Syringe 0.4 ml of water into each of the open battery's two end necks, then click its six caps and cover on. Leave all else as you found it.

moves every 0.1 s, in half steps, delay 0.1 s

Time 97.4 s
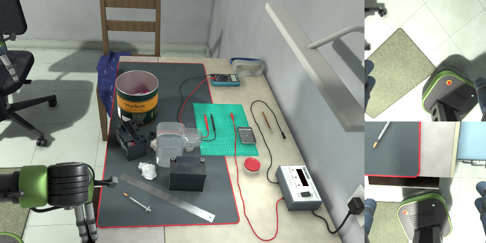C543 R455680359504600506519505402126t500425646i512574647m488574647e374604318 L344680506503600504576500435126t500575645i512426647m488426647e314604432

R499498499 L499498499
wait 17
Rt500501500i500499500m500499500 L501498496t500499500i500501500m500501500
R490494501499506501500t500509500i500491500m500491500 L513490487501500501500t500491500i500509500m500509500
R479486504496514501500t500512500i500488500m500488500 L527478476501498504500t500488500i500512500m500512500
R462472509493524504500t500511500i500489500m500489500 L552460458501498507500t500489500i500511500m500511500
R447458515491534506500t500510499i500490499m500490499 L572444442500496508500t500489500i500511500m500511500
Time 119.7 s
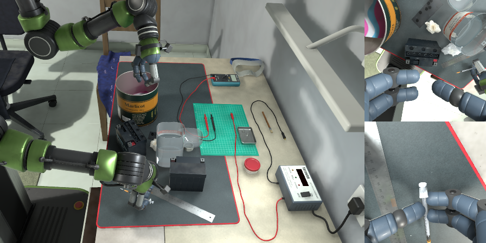C543 R487708386499600498453498412000t500492627i512509630m488508630e395629371 L484647452488598485553494415014t500516629i512485630m488485630e399629481

R511410528503476486500 L618458467480502514500
R516408537505468482500 L612452469480502514500
R519408546506462477500 L591454476483502511500
R522408548506458475500 L567462483486502508500
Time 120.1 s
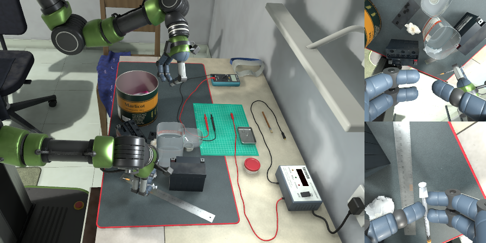C543 R490694390507600500465503406000t500492627i512509630m488508630e393630372 L503641446480595475553489416014t500516629i512485630m488485630e421622480

R522410551507458473500 L538474491
R520414553506458472500
R520418553508458470500
R520422553508460470500
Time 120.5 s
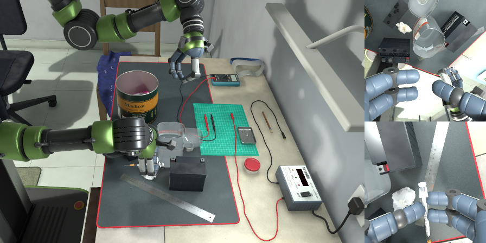C543 R494680398521598507488510401000t500491627i512509630m488508630e392630372 L510637444477593471552487416014t500516629i512485630m488485630e431617480

R522426554510460470500
R522432554509460469500
R520438555509460469500
R519444554510462468500
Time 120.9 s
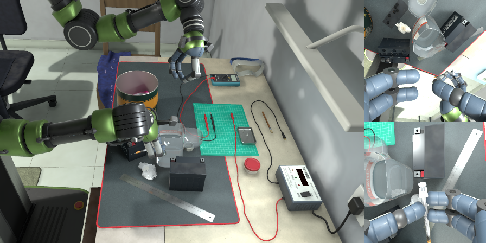C543 R498669407534592518512514402000t500491627i512509630m488508630e394629372 L510637444477593471552486416014t500516629i512485630m488485630e431617480

R518450555510464468500
R518454555512464466500
R515460555512464466500
R515464555513464465500
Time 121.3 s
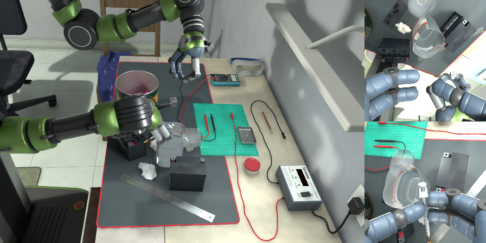C543 R501661415545584531534516407000t500491627i512509630m488508630e396629373 L510637444477593471552486416014t500516629i512485630m488485630e431617480

R513470554513466465500
R512474555515468463500
R510478554515468463500
R510482554515468463500
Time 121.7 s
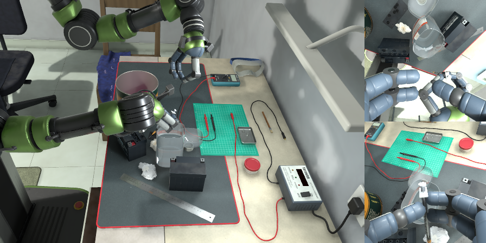C543 R504656424553572546553514417000t500491627i512509630m488508630e397629373 L510637444477593471552486416014t500516629i512485630m488485630e431617480

R508486554515468463500
R508488554516470462500
R506490552516472462500
R505490548516474465500
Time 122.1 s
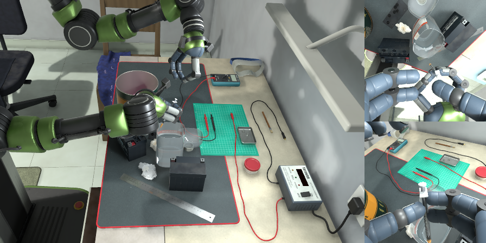C543 R506653433557556560569508428000t500491627i512509630m488508630e399629374 L510637444477593471552486416014t500516629i512485630m488485630e431617480

R502492540513478471500t500509495i500490493m500490494
R501498530510482476500 L499502501
R500516520 L499512501
R500538511 L497528503
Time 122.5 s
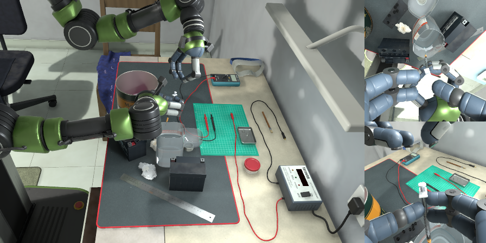C543 R506652439557542571578501437000t500491628i512508630m488508630e402628375 L510637444477593471552486416014t500516629i512485630m488485630e431617480

R500562506 L496546501
R497578503 L496562501
R497580503 L496572501
R496572501 L496574501
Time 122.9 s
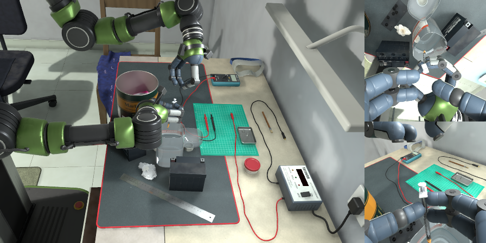C543 R507661440556540572579500438000t500491628i512508630m488508630e403628375 L510644444477593471552486416014t500516629i512485630m488485630e429618480

R496548501 L496566501
R496526501 L497552500
L496534501
hold
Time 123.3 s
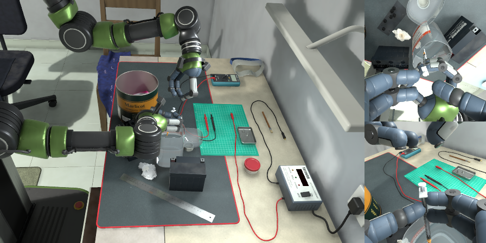C543 R506669440556541572579500438000t500491628i512508630m488508630e404628375 L510654443477593471552486416014t500516629i512485630m488485630e427619480

hold
hold
hold
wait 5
R499506501 L494512500503498497500
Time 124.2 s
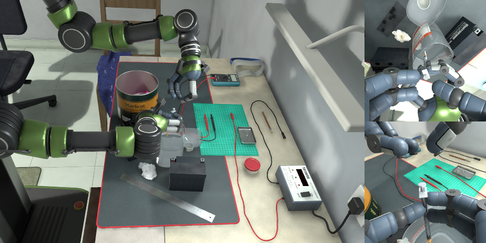C543 R506669440556541572579500438000t500491628i512508630m488508630e404628375 L510656443477593471552486416014t500516629i512485630m488485630e426620480

R499512501 L493526496507498493500
R499518501 L490540493510498490500
R499518501 L489544491511498489500
R497520503 L490540493
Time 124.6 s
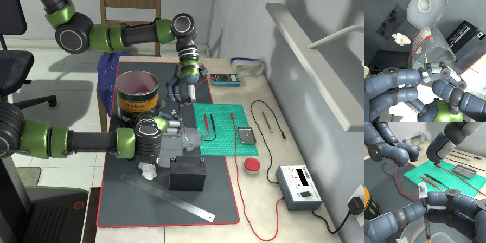C543 R507671440556541572579500438000t500491628i512508630m488508630e405627375 L509660443481595474553488416014t500516629i512485630m488485630e424621479

R497520503 L492532494
L493526496
L493524496501500499500
hold
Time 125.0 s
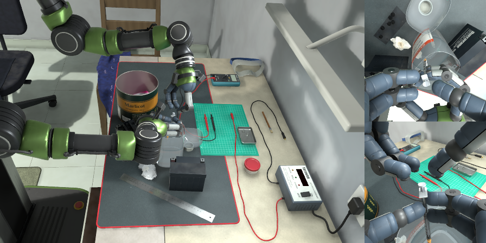C543 R507674440556541572579500438000t500491628i512508630m488508630e406627375 L508665441483596477553489416014t500516629i512485630m488485630e421622478

hold
hold
hold
L497502503
L499504501
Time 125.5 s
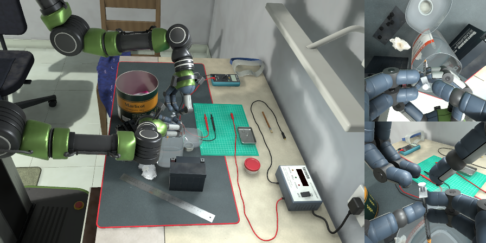C543 R507674440556541572579500438000t500491628i512508630m488508630e406627375 L508667441483596477553489416014t500516629i512485630m488485630e421622478

hold
L499502501
hold
Lt500496500i500504500m500504500
L497500503t500495500
